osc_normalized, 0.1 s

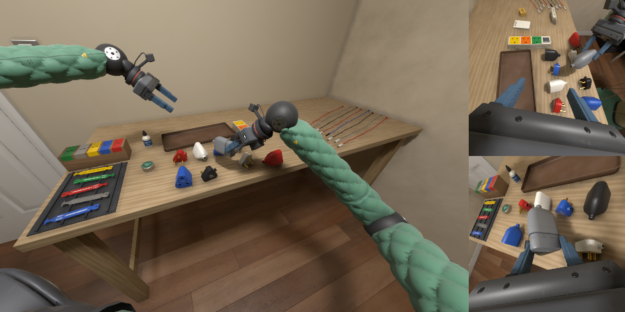R 614 146 115, 15 70 -70, 85 -45 -27, 50. L 679 414 235, 32 -63 -70, -93 -37 -10, 84. Camera 144 26 431, 78 20 -59, 25 -97 0

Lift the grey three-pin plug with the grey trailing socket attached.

[0.041, 0.053, 0.034, -0.021, -0.076, 0.060, 0.25, 0.004, -0.049, -0.034, 0.013, -0.022, -0.078, -0.53]
